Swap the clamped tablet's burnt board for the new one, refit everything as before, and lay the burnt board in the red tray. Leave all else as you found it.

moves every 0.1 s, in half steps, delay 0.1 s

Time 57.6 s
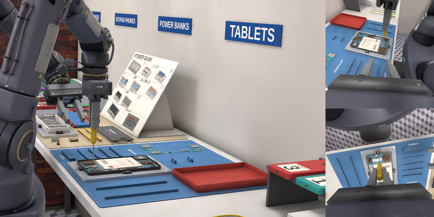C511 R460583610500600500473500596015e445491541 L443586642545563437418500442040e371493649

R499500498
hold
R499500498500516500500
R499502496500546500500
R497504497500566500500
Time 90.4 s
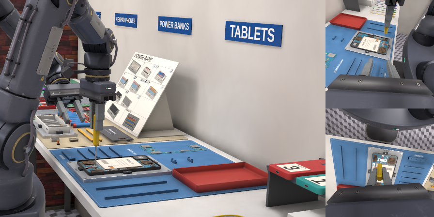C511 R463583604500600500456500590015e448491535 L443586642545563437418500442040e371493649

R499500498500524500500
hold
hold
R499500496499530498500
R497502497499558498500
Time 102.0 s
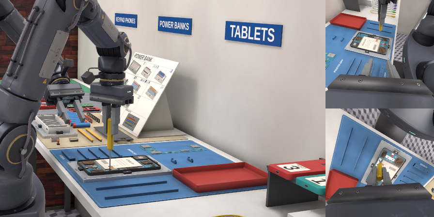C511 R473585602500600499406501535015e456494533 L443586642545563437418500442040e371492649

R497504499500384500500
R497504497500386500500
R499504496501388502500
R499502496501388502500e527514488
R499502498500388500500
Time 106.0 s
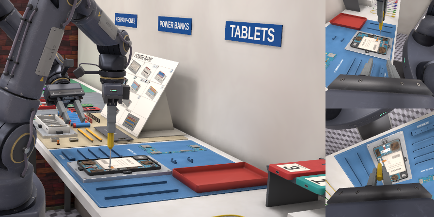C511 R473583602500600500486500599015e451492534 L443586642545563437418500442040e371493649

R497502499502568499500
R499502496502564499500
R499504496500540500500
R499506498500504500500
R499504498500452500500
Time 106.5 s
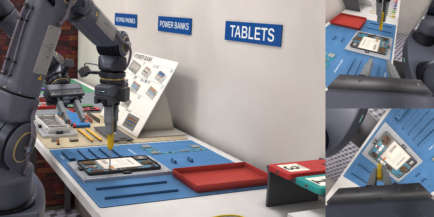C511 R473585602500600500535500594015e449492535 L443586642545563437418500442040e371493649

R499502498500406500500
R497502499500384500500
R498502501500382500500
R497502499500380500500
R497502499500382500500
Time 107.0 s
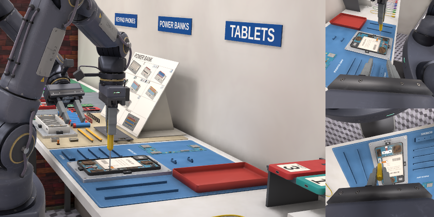C511 R473585602500600499447501585015e453493534 L443586642545563437418500442040e371493649

R497502499500382500500
R499502498498378501500
R499502498500380500500
R499502498500380500500
R497502499500380500500
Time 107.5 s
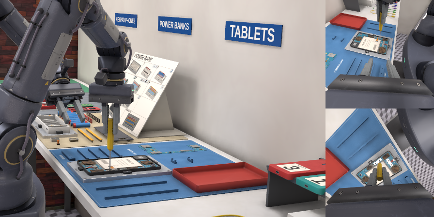C511 R473585602500600499400500490015e459495532 L443586642545563437418500442040e371493649

R497502499500380500500e528514490
R497502497500380500500
R499502496500378500500
R499502496500378500500
R499502496500378500500
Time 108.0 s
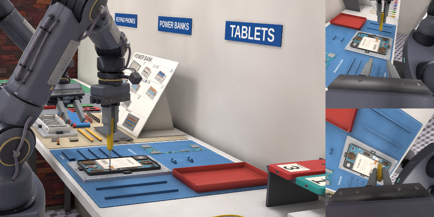C511 R472585602501600499465500406015e465498529 L443586642545563437418500442040e371493649

R499502496500378500500
R499502496500380500500
R499502498500380500500
R499502498500380500500
R499502498501380502500
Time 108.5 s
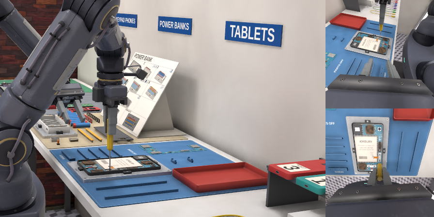C511 R472585601501600500569499428015e472503527 L443586642545563437418500442040e371493649

R499500498501396502500
R499494498500470500500
R497488499500556500500
R497490499500598500500
R497496499502614499500
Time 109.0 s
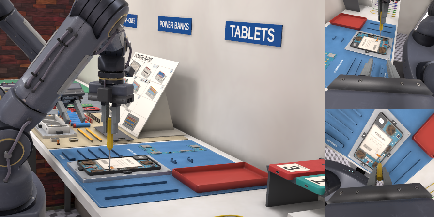C511 R472583601501600500584500446015e471502526 L443586642545563437418500442040e371493649

R499498498502618499500
R498498501500618500500
R498498501500616500500
R500498500500618500500
R499498498500616500500
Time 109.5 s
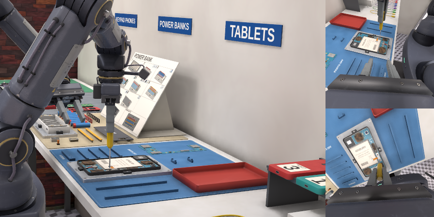C511 R472583602501600500489500401015e464498529 L443586642545563437418500442040e371493649

R499498498500618500500
R499500498499618498500
R500500500500618500500
R500498500500618500500
R499498498500616500500
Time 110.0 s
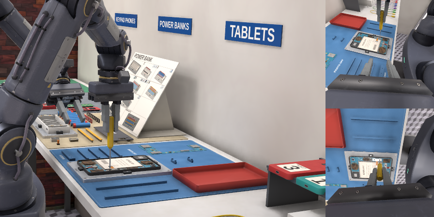C511 R473583602500600499406500466015e459495531 L443586642545563437418500442040e371493649

R499498498502618499500
R499498498502618499500
R499500496500618500500
R499500496500618500500
R499498498500618500500
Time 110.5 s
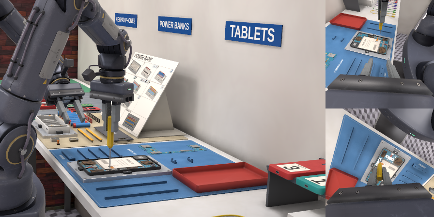C511 R473583602500600499428500570015e453493533 L443586642545563437418500442040e371493649

R499498498500610500500
R499500498500568500500
R499500496500524500500
hold
hold
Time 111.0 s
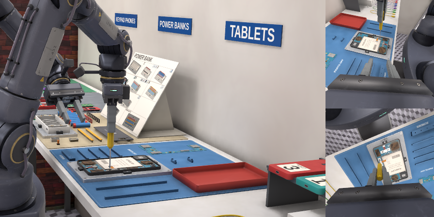C511 R473583602499600499484500599015e451492534 L443586642545563437418500442040e371493649

R499500498502528499500
R499500498502558499500
R499500496500570500500
R499502496500564500500
R499506498500540500500
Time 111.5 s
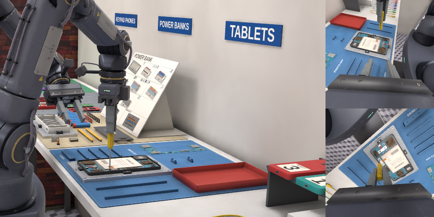C511 R473584601500600500525500597015e449492535 L443586642545563437418500442040e371493649

R497508499500506500500
R497504499500452500500
R497502499500406500500
R498502501500384500500
R498502501500380500500
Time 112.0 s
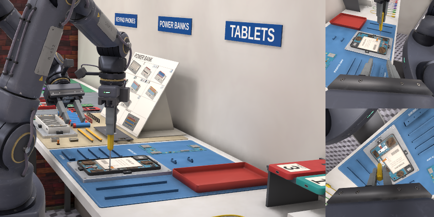C511 R473585602500600500490500600015e452492534 L443586642545563437418500442040e371493649

R497502499500380500500
R497502499500380500500
R499502498500378500500
R499502498500380500500
R499502498500380500500
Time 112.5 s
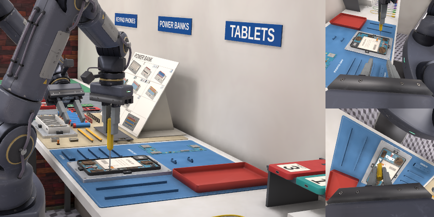C511 R473585602500600499406501535015e457494532 L443586642545563437418500442040e371493649

R499502498500378500500e527512492
R497502499500378500500
R497502499500380500500
R497502497500380500500
R497502497500378500500
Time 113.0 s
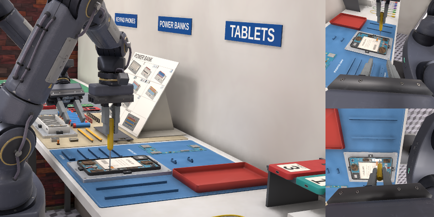C511 R473585602501600499428500430015e463497530 L443586642545563437418500442040e371493649

R499502496500380500500
R499502496500382500500
R499502496500380500500
R499502498500380500500
R499502498500378500500
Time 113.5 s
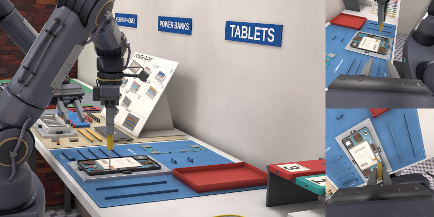C511 R472585602501600500542499409015e469501527 L443586642545563437418500442040e371493649

R499502498500382500500
R501502497500378500500
R501500497500396500500
R499494498500474500500
R497488499500556500500
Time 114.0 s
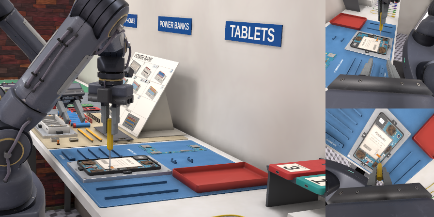C511 R473585601501600500596499473015e474505526 L443586642545563437418500442040e371493649

R497490499502598499500
R497496499502612499500
R499498498500616500500
R498498501500616500500
R498498501500616500500
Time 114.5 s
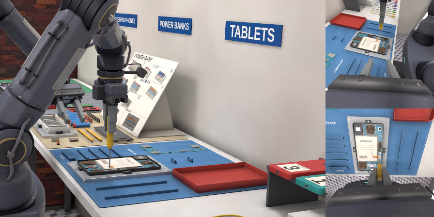C511 R472583602501600500521500402015e467499528 L443586642545563437418500442040e371493649

R500498500500616500500
R500498500502618499500
R499498498502618499500
R499500498500614500500
R499500498500616500500
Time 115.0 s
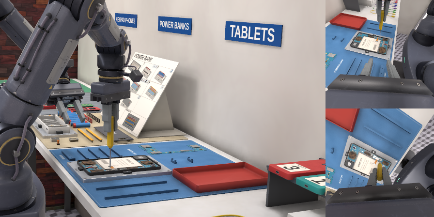C511 R473583602501600500429500429015e461496530 L443586642545563437418500442040e371493649

R499498498500618500500
R499498498500618500500
R499498498500616500500
R499498498500618500500
R499498498502616499500
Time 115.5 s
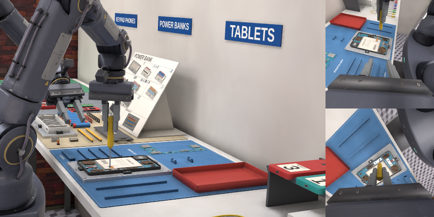C511 R473583602500600499405500532015e455494532 L443586642545563437418500442040e371493649

R499500498502616499500
R499500496500616500500
R500498496500610500500
R499498498500566500500
R499500498500524500500
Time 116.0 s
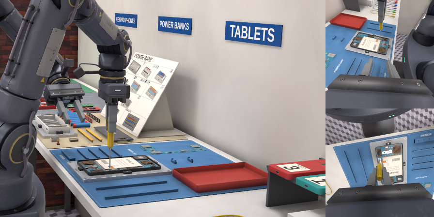C511 R473583602500600500480500598015e451492534 L443586642545563437418500442040e371493649

hold
hold
R497500497502530499500e501500497
R497500497502562499500
R499502496500572500500
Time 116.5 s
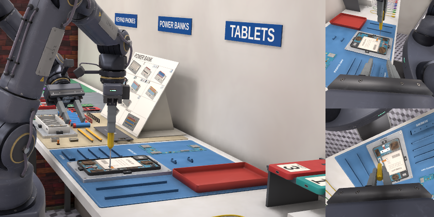C511 R473583602500600500500500600015e451492534 L443586642545563437418500442040e371492649

R499502498500566500500
R497504499500542500500
R497506499500504500500
R499506498500452500500
R499506498500406500500
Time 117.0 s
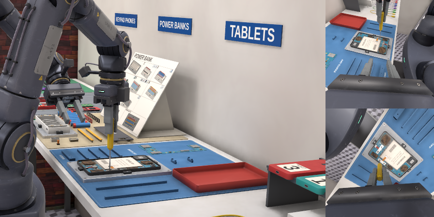C511 R473584602500600500532500595015e450492535 L443586642545563437418500442040e372492649

R499504498500384500500
R500504500500380500500
R497504499500380500500
R497504499500380500500
R497504499500380500500
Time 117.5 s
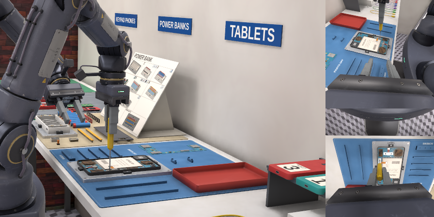C511 R473584602500600499424501565015e455494533 L443586642545563437418500442040e371492649

R499504498500378500500
R499504498501382502500
R499504498500380500500
R497504499500378500500
R497504499500378500500
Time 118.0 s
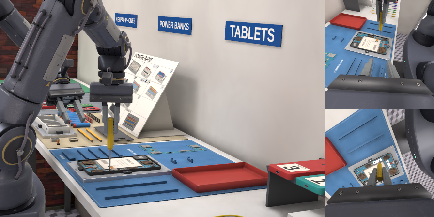C511 R473584602501600499404500471015e460496531 L443586642545563437418500442040e371492649

R497504497500380500500
R497504497500380500500
R497504497500378500500
R499504496501380502500
R499504496501376502500
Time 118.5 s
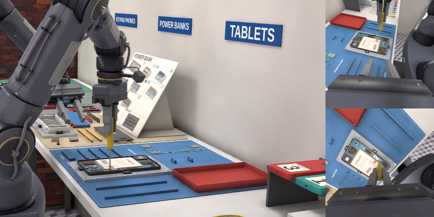C511 R472584602502600500485500401015e466499528 L443586642545563437418500442040e371492649

R499504496500382500500e533522490
R499504498500380500500
R499504498498380501500
R499504498498378501500
R499504496501396502500
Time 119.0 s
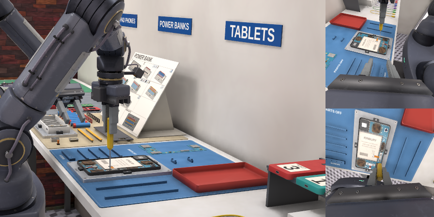C511 R472584602502600500582499443015e474504526 L443586642545563437418500442040e371493649

R499496498503470501500
R497488499502556499500
R497488499500600500500
R497494499500612500500
R498498501500618500500
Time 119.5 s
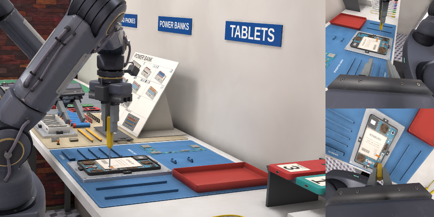C511 R472583601501600500569500428015e470502526 L443586642545563437418500442040e371493649

R498498501500618500500
R500498500502616499500
R499500498502616499500
R499500498500616500500
R500498500500618500500
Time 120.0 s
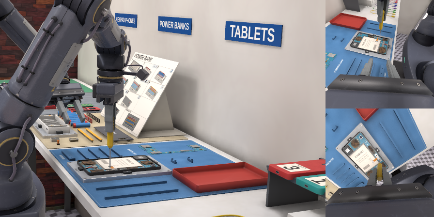C511 R472583602501600500465500406015e463498529 L443586642545563437418500442040e371493649

R500498500500618500500
R499500498500616500500
R499500498500618500500
R499498498502616499500
R499498498502616499500
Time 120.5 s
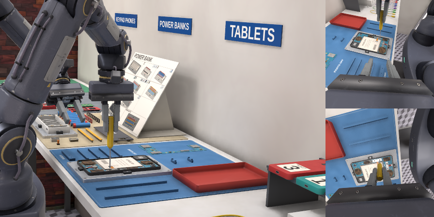C511 R473583602500600499400500491015e458495531 L443586642545563437418500442040e371493649

R499498498500616500500
R499498498500620500500
R499500498500620500500
R499500496502618499500
R499498496502606499500
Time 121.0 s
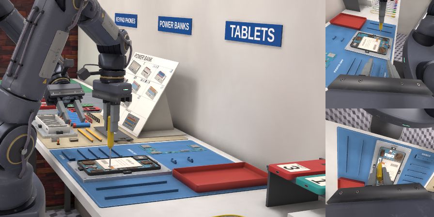C511 R473583602500600499447501585015e453493533 L443586642545563437418500442040e371493649

R499498496500570500500
R499498498500524500500
hold
hold
R499502496500528500500
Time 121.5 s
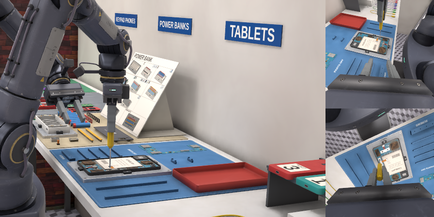C511 R473583602500600500487500599015e452492534 L443586642545563437418500442040e371493649

R499502496500560500500
R497502499502570499500
R497502499502566499500
R499506498500540500500
R499506498500506500500
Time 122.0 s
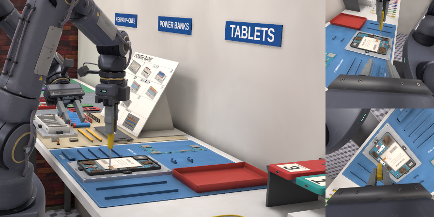C511 R473584602500600500537500593015e449492535 L443586642545563437418500442040e371493649

R497504499500452500500
R497502499500406500500
R497504499500386500500
R498504501501380502500
R497502499501380502500
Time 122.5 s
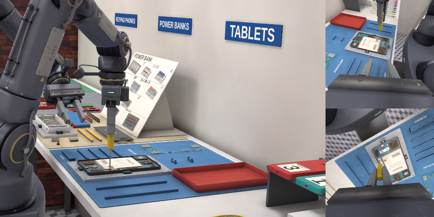C511 R473584602500600500472500596015e453493534 L443586642545563437418500442040e371492649

R497502499500378500500
R497502499500376500500
R497502499500378500500e527512492
R497502499500380500500
R499502498500382500500
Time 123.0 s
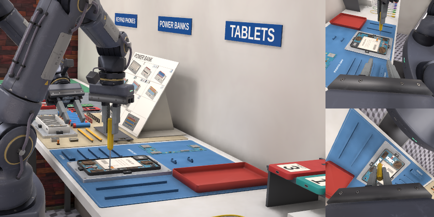C511 R473584602500600499401501516015e459495531 L443586642545563437418500442040e371493649

R497502499500380500500
R497502497500380500500
R497502497500378500500
R499502496500380500500
R499502496500378500500
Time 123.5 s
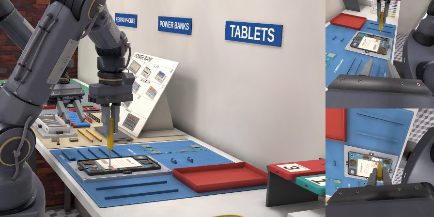C511 R472584602501600499442500418015e464498529 L443586642545563437418500442040e371493649

R499502496500380500500
R499502496500380500500
R499502498500380500500
R499502498500382500500
R499502498500378500500
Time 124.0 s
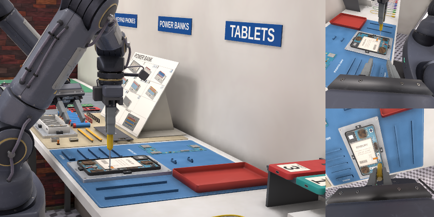C511 R472584601501600500548499413015e471502527 L443586642545563437418500442040e371493649

R499502498500380500500e537528491
R499502498500392500500
R499496498501472502500
R499490498503554501500
R497490499502598499500
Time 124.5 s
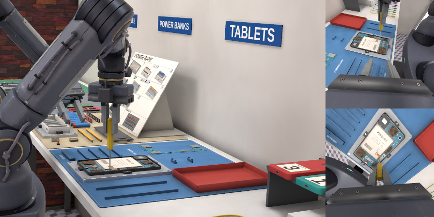C511 R473584601500600500591500459015e474505525 L443586642545563437418500442040e371493649

R497494499500612500500
R497498499500618500500
R498498501500618500500
R498498501500618500500
R499498498500618500500
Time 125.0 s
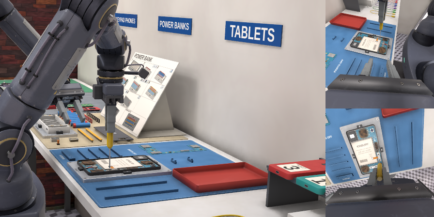C511 R472583602501600500508500400015e466499528 L443586642545563437418500442040e371493649

R499500498500618500500
R500498500500616500500
R500498500500618500500
R499500498500618500500
R499500498500616500500
